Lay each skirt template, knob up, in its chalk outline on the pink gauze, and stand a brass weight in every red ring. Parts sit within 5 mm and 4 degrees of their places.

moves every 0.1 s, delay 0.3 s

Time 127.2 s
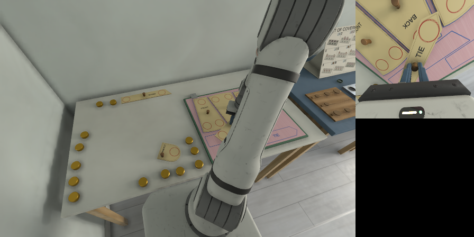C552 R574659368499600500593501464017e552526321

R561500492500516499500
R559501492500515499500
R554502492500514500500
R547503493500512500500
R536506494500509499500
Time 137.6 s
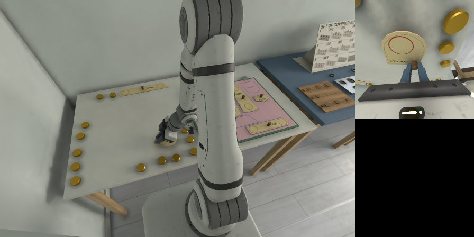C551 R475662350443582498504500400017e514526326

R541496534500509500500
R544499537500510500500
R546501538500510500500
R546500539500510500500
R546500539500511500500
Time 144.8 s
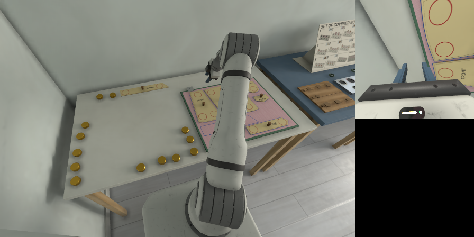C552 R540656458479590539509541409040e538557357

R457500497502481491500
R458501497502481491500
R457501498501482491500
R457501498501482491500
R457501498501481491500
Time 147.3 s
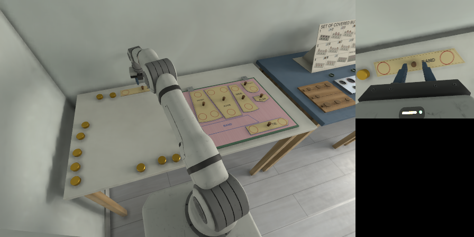C552 R441662453494597523598501522040e483581359

hold
hold
hold
R501507499
R502514499
R502520499
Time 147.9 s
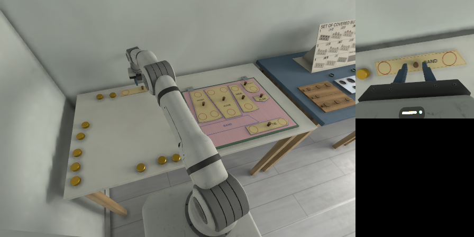C552 R440663453494597523597500522040e483582359

R502518500500500500488
R501513499
R501508499
hold
hold
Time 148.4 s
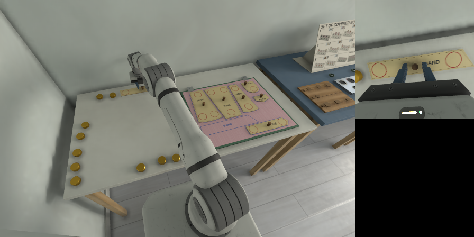C552 R441671453494597523597500522040e483585360

hold
R500500500500500500486
hold
hold
hold
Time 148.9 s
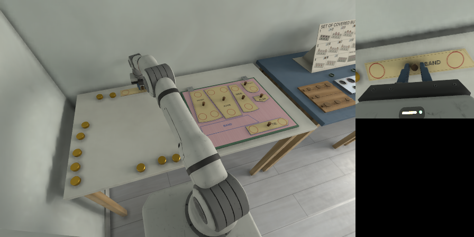C552 R441671453494597523597500522019e482585360

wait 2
R500494500
R500487500
R500478500
R502474499
R508476496
R516480491
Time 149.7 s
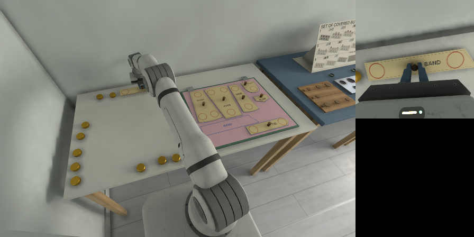C552 R441668453494597523597500522017e483583360

R527486484
R536490478
R544495474
R548497472
R550499470
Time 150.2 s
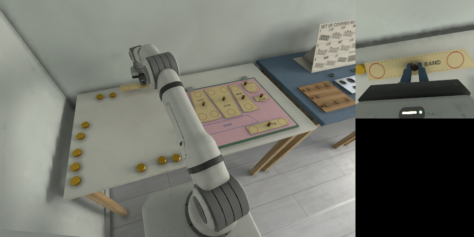C552 R449659448494597523597500522017e489566355

R550499470500500500500
R550499470
R550499470
R551499470
R550499470
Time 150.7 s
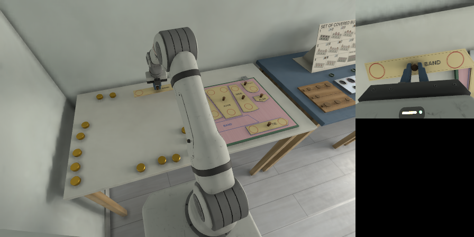C552 R473658434494597524597501523017e501547347

R550499470
R550499470
R551499470
R550499470
R550499471
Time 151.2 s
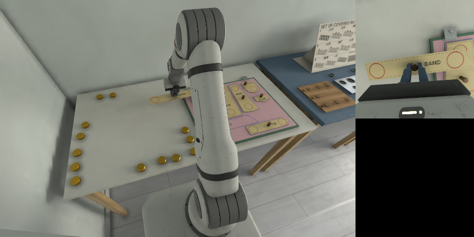C552 R498658418494597524597501523017e514536339

R550499471
R550500470
R550500470
R550499470
R551499470
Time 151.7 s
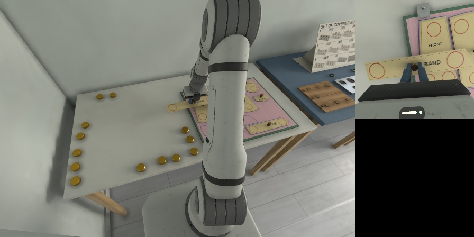C552 R524658404494597524597501523017e527529331

R551500470
R549501470
R545501473
R539503476
R530508482
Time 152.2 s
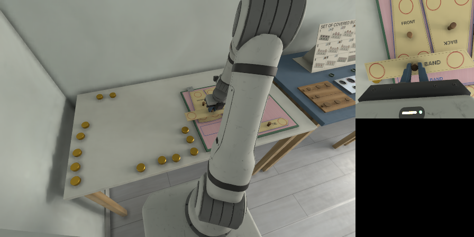C552 R549658388494597524597501523017e540525324

R522513487
R513515492
R507515496
R502512498
R501508500
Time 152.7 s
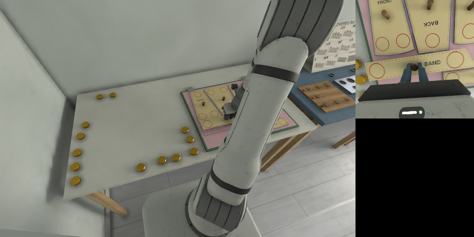C552 R565662379494597523597501523017e549526323

R500503500
hold
hold
R500503499
R501507499
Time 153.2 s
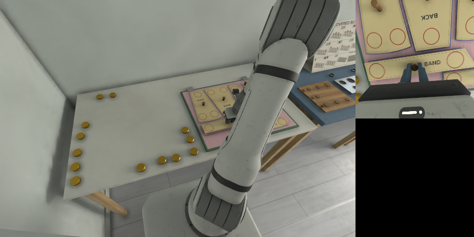C552 R566666378494597523597500523017e550528325

R501510499
R500509500
R500507500500501500500
R500504500500501500513
R500502500
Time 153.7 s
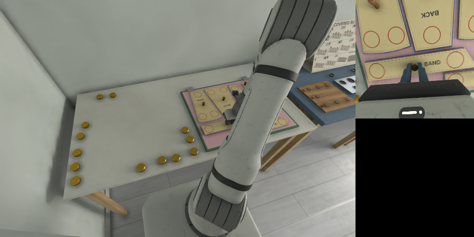C552 R566669378494597523597500523017e551530327

hold
hold
hold
hold
R500500500
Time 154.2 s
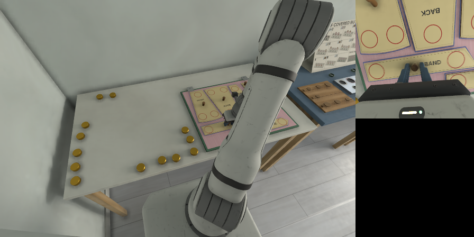C552 R566671378494597523598500522030e552531328

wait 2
R500493500
R500487500
R498481498500499500500
R494480496499498500524
R486482492498496499500
R477488487496493499500
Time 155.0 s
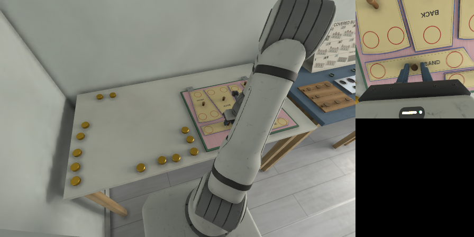C552 R566667378494597523598500522030e550528325

R466494480495490499500
R459498476494488498500
R454499473493487497500
R452499472493486497500
R451499471493485497500
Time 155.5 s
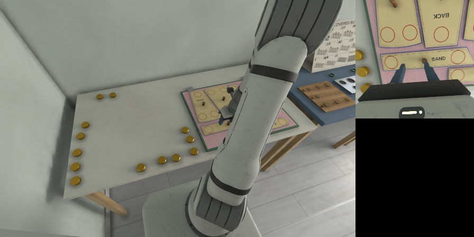C552 R555661371494598517594500533054e541523319

R450499470493485497500
R450500470493485496500
R451500471493486496500
R451500470493486496500
R450500470493486495500
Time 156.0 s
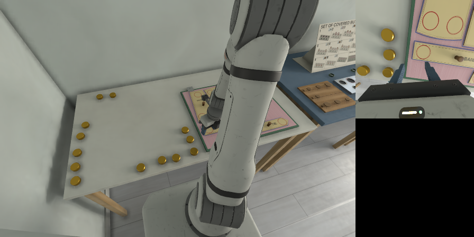C552 R531661357498600504583500555054e527519315

R450500470494485495500
R450500471495486495500
R450500470496490497500
R451500471497493498500
R456502474
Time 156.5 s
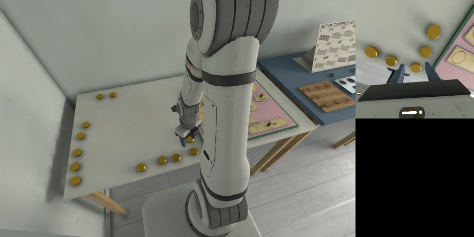C552 R506661342508600494567499574054e511518310

R463503478
R472505483
R480505488
R489504494
R494502498
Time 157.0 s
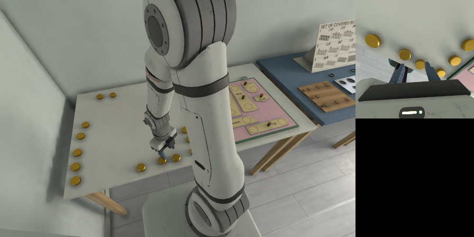C552 R485662329512599492560499580054e499519305

hold
hold
hold
R500509500
R500519499
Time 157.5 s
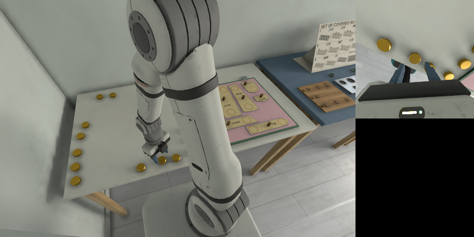C552 R480663327511599492560500580054e497520306

R499524499
R499522500500500500494
R500516500
R500510500
R500504500
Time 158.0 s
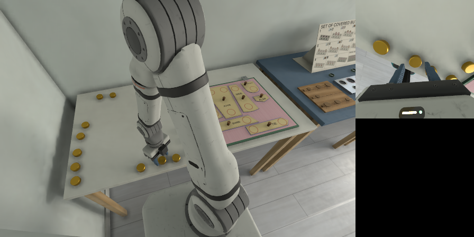C552 R480670327511599492561500580054e491525312

hold
hold
R500500500500500500486
hold
hold
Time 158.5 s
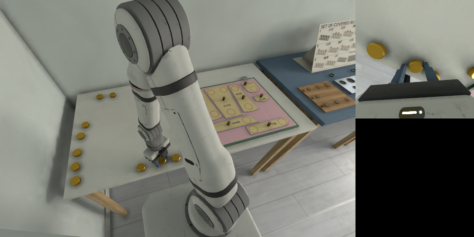C552 R480674327511599492560500580048e489527315

hold
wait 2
R500494500
R501487500
R503478501
R506473503500501500500
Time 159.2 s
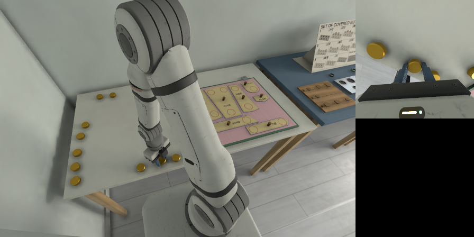C552 R480674327511599492560500580037e489526314

R514474508500503500500
R524479512500506499500
R535486518499508499500
R543492521500510500500
R549496524500511500500
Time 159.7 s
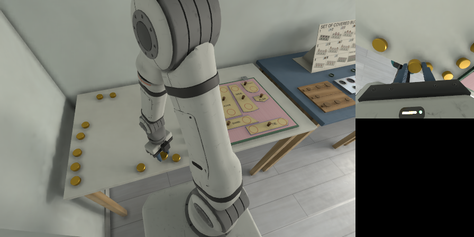C551 R486662330510599491564500577037e500519307

R552498524500512499500
R552499525500512499500
R553500524501512499500
R553500523501511499500
R554500523500511499500
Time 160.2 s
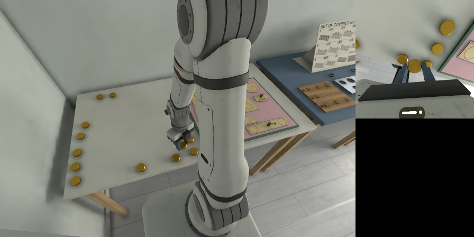C552 R509660341508599489577501564037e515518311

R554500522500512499500
R554501522500512499500
R554500521500512499500
R555500521500512499500
R555500521501512499500
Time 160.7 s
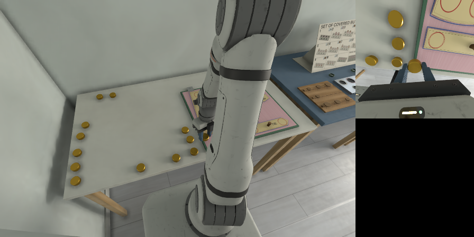C552 R536660352506599487589501546037e529520317

R555501520501511499500
R555501520500511499500
R555501519500512500500
R555500518500512500500
R556500517500512499500
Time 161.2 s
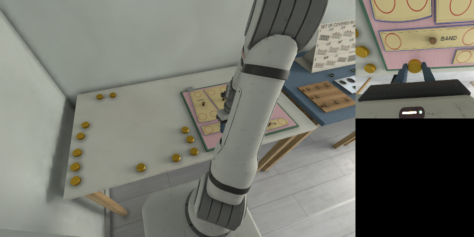C552 R563660362503599487596500528037e544525323

R556500517500512499500
R556501517500512499500
R556500516500512500500
R556500516500511499500
R556500515500511499500
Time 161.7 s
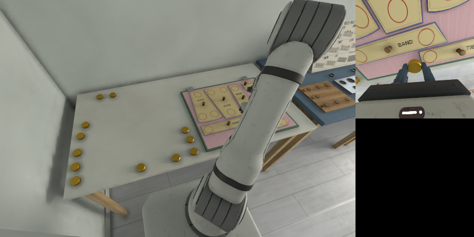C552 R591660370500599486600501507037e559533327

R555501514500512499500
R555501513501512500500
R555501512501511500500
R551501511500510500500
R544503509500509499500
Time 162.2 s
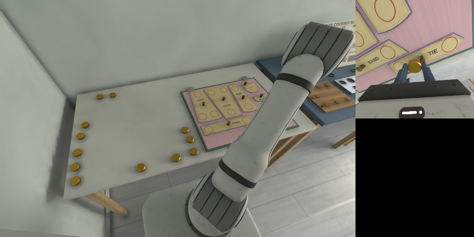C552 R619660378498599486599500486037e574545331

R533506507500507499500
R524509505500505499500
R514511503500503500500
R507510501500502500500
R502507500
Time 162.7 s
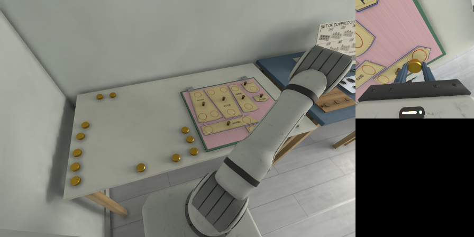C552 R640662382496599486596500472037e586558334

R501504500
hold
hold
hold
hold
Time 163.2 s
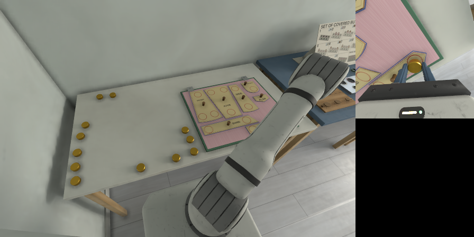C552 R642666382496599486596500470037e588562335

R500502500
R500505499
R500508499
R500507499
R500506500
R500504500500501500513
